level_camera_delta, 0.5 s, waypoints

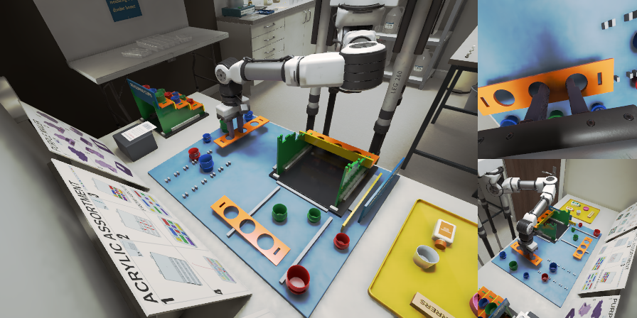R -55 487 708, 0 100 -1, -77 0 -64, 30. Base. Camera 554, -6 66 75, 100 9 0

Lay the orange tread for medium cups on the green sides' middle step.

R622443489501562501470 B500500500
